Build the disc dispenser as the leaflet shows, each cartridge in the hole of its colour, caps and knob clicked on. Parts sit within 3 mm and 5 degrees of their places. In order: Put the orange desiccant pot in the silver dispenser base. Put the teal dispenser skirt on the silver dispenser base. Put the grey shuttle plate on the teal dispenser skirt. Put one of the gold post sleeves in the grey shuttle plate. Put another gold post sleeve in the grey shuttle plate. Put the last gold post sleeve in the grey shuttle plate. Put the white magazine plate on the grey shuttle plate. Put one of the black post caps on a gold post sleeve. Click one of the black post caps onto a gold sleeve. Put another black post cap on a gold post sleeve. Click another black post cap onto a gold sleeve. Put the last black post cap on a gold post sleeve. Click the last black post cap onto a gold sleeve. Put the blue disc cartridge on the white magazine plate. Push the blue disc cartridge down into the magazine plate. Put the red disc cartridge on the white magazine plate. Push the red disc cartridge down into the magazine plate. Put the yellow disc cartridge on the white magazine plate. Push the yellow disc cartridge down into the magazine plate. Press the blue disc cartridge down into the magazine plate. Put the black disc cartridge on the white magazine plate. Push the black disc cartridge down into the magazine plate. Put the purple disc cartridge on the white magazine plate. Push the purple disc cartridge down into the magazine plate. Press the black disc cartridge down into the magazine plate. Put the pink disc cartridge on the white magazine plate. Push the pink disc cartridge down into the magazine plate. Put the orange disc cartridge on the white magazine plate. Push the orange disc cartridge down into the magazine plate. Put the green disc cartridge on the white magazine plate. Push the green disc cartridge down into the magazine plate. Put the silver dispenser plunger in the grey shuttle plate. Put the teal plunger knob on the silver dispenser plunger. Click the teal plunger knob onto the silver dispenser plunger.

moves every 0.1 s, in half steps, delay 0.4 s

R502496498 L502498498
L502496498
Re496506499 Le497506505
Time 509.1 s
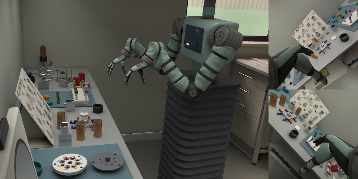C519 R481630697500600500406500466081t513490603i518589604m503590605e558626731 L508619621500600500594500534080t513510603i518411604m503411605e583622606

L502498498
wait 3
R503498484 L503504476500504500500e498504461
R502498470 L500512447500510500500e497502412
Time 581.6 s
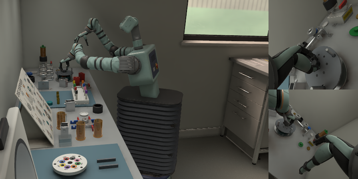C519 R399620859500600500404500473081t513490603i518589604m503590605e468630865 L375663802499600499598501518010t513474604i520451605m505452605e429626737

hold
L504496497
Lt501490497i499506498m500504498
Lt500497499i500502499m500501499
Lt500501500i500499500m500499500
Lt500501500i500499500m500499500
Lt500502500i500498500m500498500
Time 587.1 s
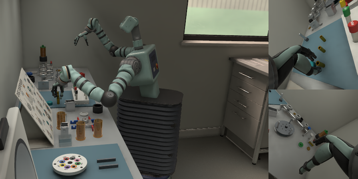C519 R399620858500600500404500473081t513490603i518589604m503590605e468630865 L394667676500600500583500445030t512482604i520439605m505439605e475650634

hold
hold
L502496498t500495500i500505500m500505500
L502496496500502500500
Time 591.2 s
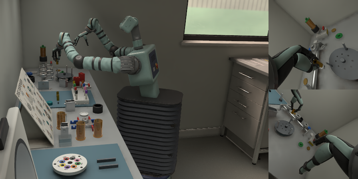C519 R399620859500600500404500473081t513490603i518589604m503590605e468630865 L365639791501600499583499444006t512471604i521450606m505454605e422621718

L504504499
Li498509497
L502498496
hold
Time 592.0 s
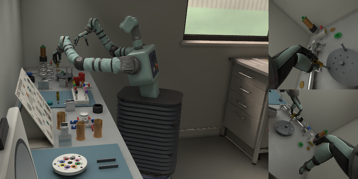C519 R399620859500600500404500473081t513490603i518589604m503590605e468630865 L364645793500600500583500444007t513471604i521450606m506453605e422624721

L505496495
hold
hold
hold
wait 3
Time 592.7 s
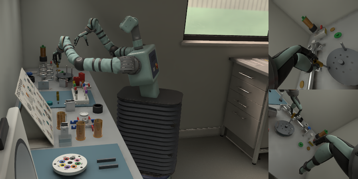C519 R399620859500600500404500473081t513490603i518589604m503590605e468630865 L365645793500600500583500444007t513471604i521450606m506453605e422624720

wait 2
L502496496502500500500
L500496496504500502500
L501498494506500503500
L503498494506500503500
L503498494506500503500
hold
L502500496504500500500
L502504496
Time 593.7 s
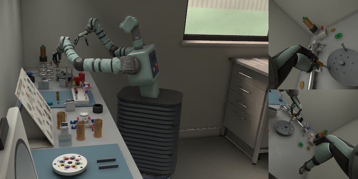C519 R399620859500600500404500473081t513490603i518589604m503590605e468630865 L364645793499600502583502444007t513471604i521450606m506453605e422625719

L500508496502500500500
L502510496
L504506499
L502500498
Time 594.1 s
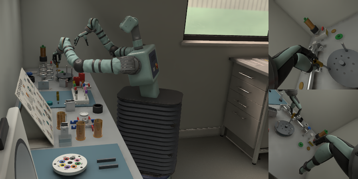C519 R399620859500600500404500473081t513490603i518589604m503590605e468630865 L364645792498600505583505444007t513471604i521450606m506453605e422627717

hold
hold
L502512496
L502532496
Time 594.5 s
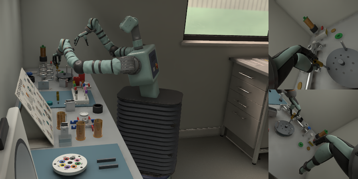C519 R399620859500600500404500473081t513490603i518589604m503590605e468630865 L364648792498600506583505444007t513471604i521450606m506453605e422629716

L502542498
L502544498
L502540496
L504530497
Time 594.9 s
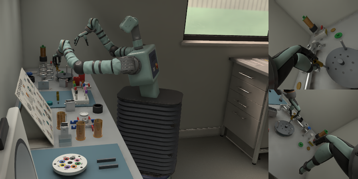C519 R399620859500600500404500473081t513490603i518589604m503590605e468630865 L364650792498600506583505444007t513471604i521450606m506453605e422629716

L504514497
hold
hold
Lt502493498i498508497
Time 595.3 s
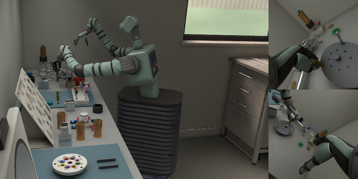C519 R399620859500600500404500473081t513490603i518589604m503590605e468630865 L364660792498600506583505444007t513471604i521450606m506453605e423635715

Lt501498499i499503499
Lt500501500i500499500m500499500
L502496498t500501500i500499500m500498500
Lt500502500i500498500m500497500
L502494498t500502500i500498500m500497500
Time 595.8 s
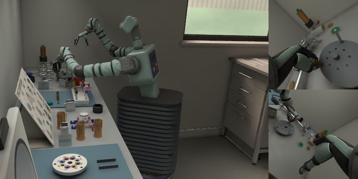C519 R399620859500600500404500473081t513490603i518589604m503590605e468630865 L364662792498600506583505444007t513471604i521450606m506453605e423636715

L502476496t500506500i500494499m500493500
L502458496t500508500i499492499m500490500
L502446498t500506500i499494499
L505442493i499497500
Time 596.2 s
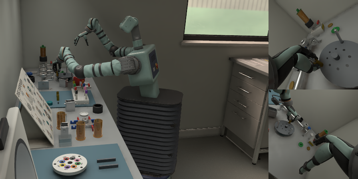C519 R399620859500600500404500473081t513490603i518589604m503590605e468630865 L364662792498600506583505444011t513473604i521448606m506451605e423636715

L510442471
L517446446
L522464420498500500500i500501500
L526486405
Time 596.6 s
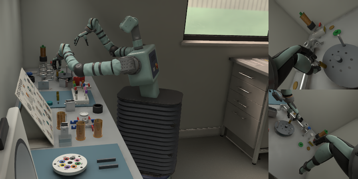C519 R399620859500600500404500473081t513490603i518589604m503590605e468630865 L364654792498600506583505444026t513480604i521441605m506442605e423633716

L527502399
L527508399498500498500
L527512401496500498500
L527512401
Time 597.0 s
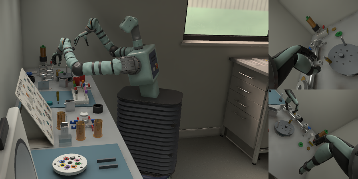C519 R399620859500600500404500473081t513490603i518589604m503590605e468630865 L367644781497600506583506444028t513481604i520440605m506441605e421631706

L527512401
L527512401497500496500
L527512401
L527512401
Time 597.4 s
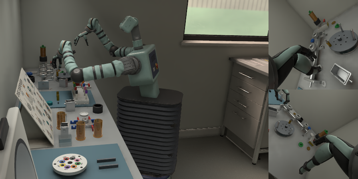C519 R399620859500600500404500473081t513490603i518589604m503590605e468630865 L373646759497600505583505444028t513481604i520441605m506441605e424635685

L529512401498500498500
L529512401496500498500
L527512401e561498433
L527512401e564498439
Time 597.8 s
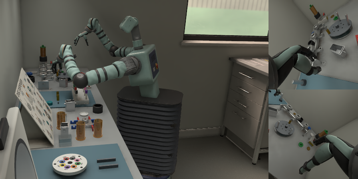C519 R399620859500600500404500473081t513490603i518589604m503590605e468630865 L378649738498600503583503444028t513481604i520441605m506441605e432636665

L527514401498500498500e567494444
L526516403496500498500e569494450
L525528410e563508462
L521542426
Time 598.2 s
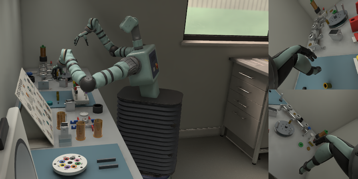C519 R399620858500600500404500473081t513490603i518589604m503590605e468630865 L384652716499600502583502444028t513481604i520441605m506441605e446635647

L512546455498498498500
L504542482
L502524496
hold
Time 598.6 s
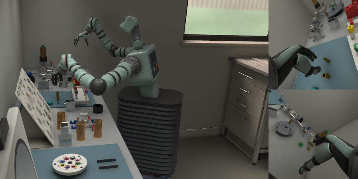C519 R399619858500600500404500473081t513490603i518589604m503590605e468630865 L389656695499600501583501444028t513481604i520441605m506441605e462635636

hold
hold
hold
L502498502
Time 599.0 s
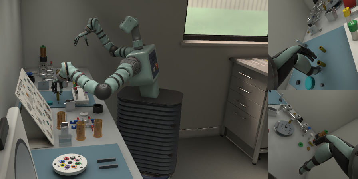C519 R399620858500600500404500473081t513490603i518589604m503590605e468630865 L390665689501600500583500444028t513481604i520441605m506441605e467640634

L501498504
hold
hold
hold
L502506502
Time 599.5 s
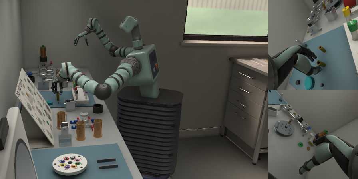C519 R399620858500600500404500473081t513490603i518589604m503590605e468630865 L390665689501600500583500444028t513481604i520441605m506441605e467640634

L501518506
L501522504
L502520500
L504510500
hold
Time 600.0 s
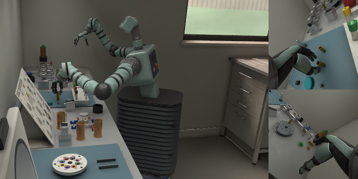C519 R399619858500600500404500473081t513490603i518589604m503590605e468630865 L390666690501600500583500444028t513481604i520441605m506441605e467640634

hold
L502496500
Lt500498500i500503500m500502500
Lt500496500i500505500m500504500
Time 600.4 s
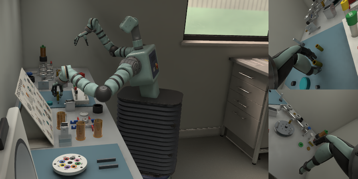C519 R399620858500600500404500473081t513490603i518589604m503590605e468630865 L390671690501600500583499444028t513481604i520441605m506441605e467643635

Lt500496500i500505500m500504500
Lt500496500i500505500m500504500
Lt500496500i500505500m500504500
Li500505500m500504500
Lt500497500i500505500m500505500
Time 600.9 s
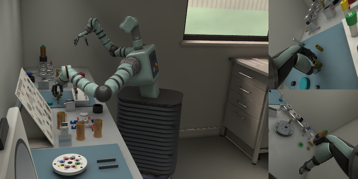C519 R399620858500600500404500473081t513490603i518589604m503590605e468630865 L390671690501600500583500444022t513478604i520444605m506443605e467643635

Lt500497500m500505500
Lt500496500i500501500
Lt500497499i499503499m500500499
Lt500493498i499505498m499502498
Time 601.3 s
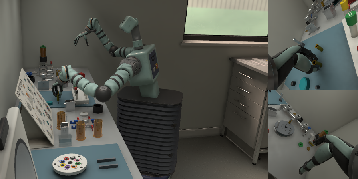C519 R399620858500600500404500473081t513490603i518589604m503590605e468630865 L390671690501600500583500444013t513474604i520450606m506448605e467643635

Lt500492497
L502494498i499506499m500504499
L502476498i499505499
L502454500e488480500
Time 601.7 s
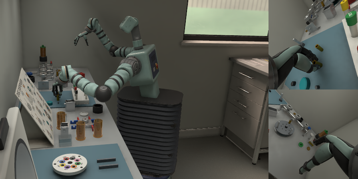C519 R399620858500600500404500473081t513490603i518589604m503590605e468630865 L390671690501600500583500444010t513473604i520451606m506450605e467643635

L503438506m500505498
L502430518
L498428544t501491498i499505498m499505498
L495432570t501490497m499506497
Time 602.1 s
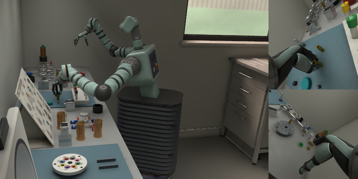C519 R399620858500600500404500473081t513490603i518589604m503590605e468630865 L390667690500600500583500444008t513472604i520453606m506450605e467642634

L493446588t501489497e431480540
L492460598t501489497i498505498m500507497e423498555
L491472604e424506563
L493478604e427508571
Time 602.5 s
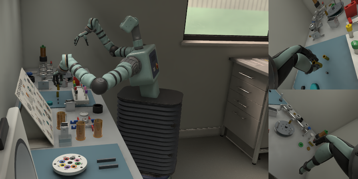C519 R399619858500600500404500473081t513490603i518589604m503590605e468630865 L390653697501600500583499444007t513472604i520454605m505450605e461632635

L493482606e430510578
L493484606e435508585
L491486606
L491486606
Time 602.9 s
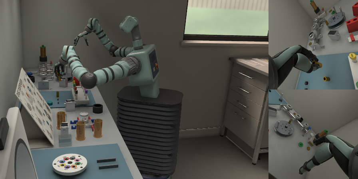C519 R399620858500600500404500473081t513490603i518589604m503590605e468630865 L387646719501600499583499445007t513472604i520454605m505450605e445629646

L493486606
L493486604
L491486604
L491486604
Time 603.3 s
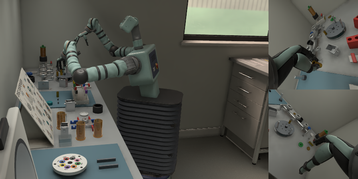C519 R399620859500600500404500473081t513490603i518589604m503590605e468630865 L385643742501600499583499444007t513472604i520454605m505450605e431629664

L493488604502500502500e483498605
L493488604
L491488604
L491486604
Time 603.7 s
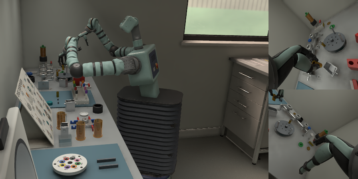C519 R399620859500600500404500473081t513490603i518589604m503590605e468630865 L382640766501600499583499444007t513472604i520454605m505450605e422626685

L493488604
L493490602
L492502594i499504499
L492516582
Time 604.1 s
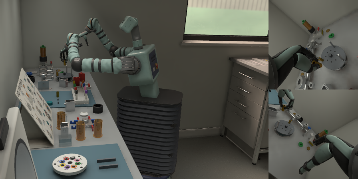C519 R399620859500600500404500473081t513490603i518589604m503590605e468630865 L380638789501600499583499444007t513472604i520454605m505450605e420623708

L496528552
L500532518
L500526502
L500516496
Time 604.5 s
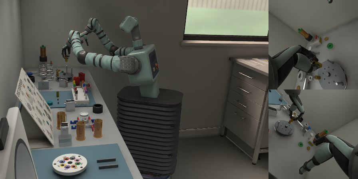C519 R399620859500600500404500473081t513490603i518589604m503590605e468630865 L378637812501600499583499444007t513472604i520454605m505450605e425616731

L502510496
L504504497
L504500497
hold
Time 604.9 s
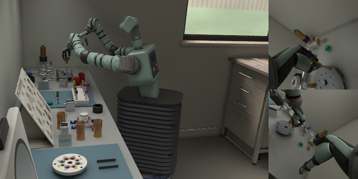C519 R399620859500600500404500473081t513490603i518589604m503590605e468630865 L377643817500600500583500444007t513471604i520454605m505450605e429617739

hold
hold
hold
L503496494
L505496493
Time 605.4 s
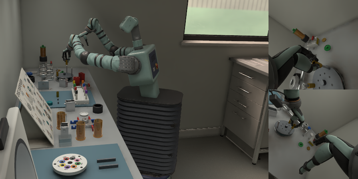C519 R399620859500600500404500473081t513490603i518589604m503590605e468630865 L377645817500600500583500444007t513471604i520454605m505450605e429618738

hold
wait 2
Lt500490497
hold
hold
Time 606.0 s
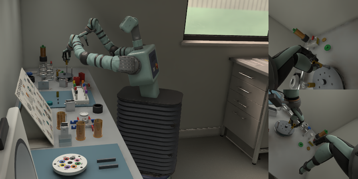C519 R399620859500600500404500473081t513490603i518589604m503590605e468630865 L378645816500600500583500444007t513471604i520454605m505450605e428619737

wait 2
L502498498502500502500
L502498500
L504502499502500500500
L504506499502500500500
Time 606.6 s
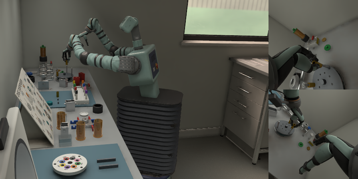C519 R399620859500600500404500473081t513490603i518589604m503590605e468630865 L378645816500600500583500444007t513472604i520454605m505450605e428619738

L502510498
L502508496
L502502496
L502498496
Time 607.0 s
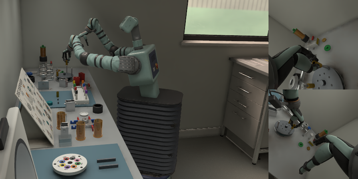C519 R399620859500600500404500473081t513490603i518589604m503590605e468630865 L378646817499600501583501444007t513472604i520454605m505450605e428619737

hold
hold
L504514497
L504532497
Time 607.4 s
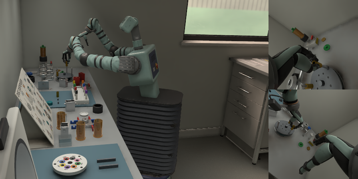C519 R399620859500600500404500473081t513490603i518589604m503590605e468630865 L377648817499600501583501444007t513472604i520454605m505450605e428621737

L502542496
L502544496
L502540496
L502530496
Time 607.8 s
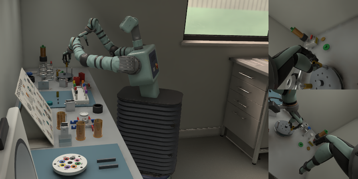C519 R399620859500600500404500473081t513490603i518589604m503590605e468630865 L378651817499600501583501444007t513472604i520454605m505450605e428622737

L504514497
hold
hold
L502496496t499492498i500503499m500506498
